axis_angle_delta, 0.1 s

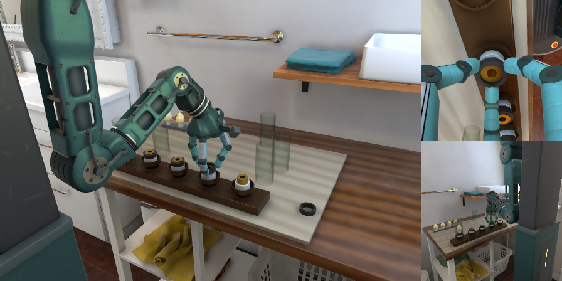R 346 -67 94, 0 0 -100, -79 62 0, 33, tips 0 -25 152, 22 13 152, -21 12 152. Base. Camera -256 -492 528, 74 51 -44, 55 -84 -4

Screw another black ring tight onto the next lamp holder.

position: 0.0 -0.1 0.0; rotation: 0.00 0.00 -1.00 13.5; gripper: 1.8; thumb: 0.0 1.3 -0.5; index: -1.6 -0.9 -0.7; middle: 1.6 -0.9 -0.8
base: 0.0 0.0 0.0
